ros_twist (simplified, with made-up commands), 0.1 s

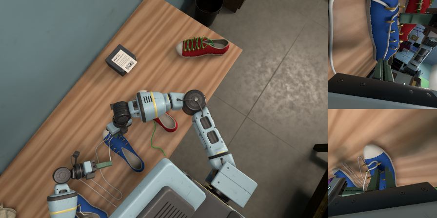R 572 -118 64, -4 45 -89, -26 -87 -42, 15. L 512 14 85, -57 -67 -48, -17 -47 87, 2. Base. Camera 350 -181 1175, 10 -16 -98, -80 -60 1

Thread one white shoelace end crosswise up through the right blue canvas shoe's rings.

right_twist: {linear: {x: 0.001, y: 0.001, z: 0.005}, angular: {x: 0.02, y: -0.03, z: 0.00}}
right_gripper: {position: 0.026}
left_twist: {linear: {x: -0.008, y: 0.005, z: 0.002}, angular: {x: 0.00, y: 0.05, z: 0.05}}
left_gripper: {position: 0.000}
cmd_vel: {linear: {x: 0.000, y: 0.000}, angular: {z: 0.00}}
